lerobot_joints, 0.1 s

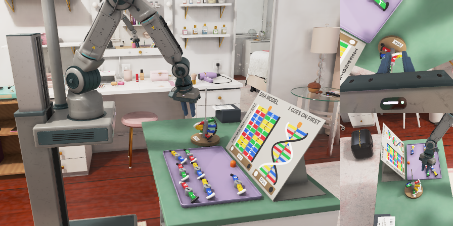R joints 36 29 30 125 4 20 -64, 505 -23 916, 21 23 -95, -76 65 -1, 26. Torso joints 533. Base. Camera 259 -1268 1319, 12 95 -30, 99 -13 -2
{"j1.pos": 36.2, "j2.pos": 28.9, "j3.pos": 30.1, "j4.pos": 124.5, "j5.pos": 4.5, "j6.pos": 20.4, "j7.pos": -64.3, "grip.pos": 24, "t1.pos": 532.8, "forward.pos": 0.0, "left.pos": 0.0, "turn_left.pos": 0.0}

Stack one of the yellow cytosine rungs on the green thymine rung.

{"j1.pos": 47.3, "j2.pos": 33.7, "j3.pos": 35.2, "j4.pos": 122.5, "j5.pos": -1.3, "j6.pos": 26.5, "j7.pos": -81.3, "grip.pos": 24, "t1.pos": 532.7, "forward.pos": -0.1, "left.pos": 0.0, "turn_left.pos": 0.0}
